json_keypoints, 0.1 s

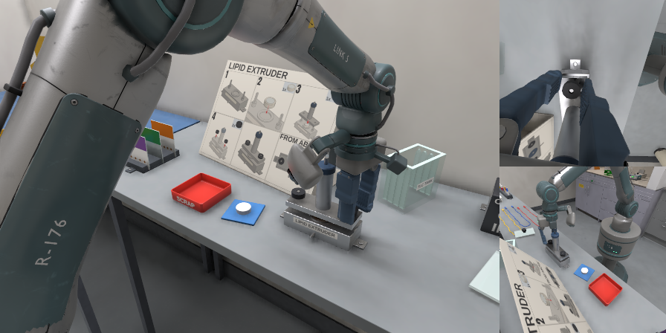R 551 -285 75, 1 0 -100, -80 60 -1, 36. Camera -7 -267 473, 84 26 -47, 28 -96 -4
{"arm": {"points": [550.6, -285.0, 195.3, 573.7, -302.0, 75.5, 529.1, -268.6, 75.2]}}

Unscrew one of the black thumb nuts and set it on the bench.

{"arm": {"points": [556.2, -276.8, 195.4, 567.0, -302.8, 75.5, 546.0, -251.1, 75.4]}}
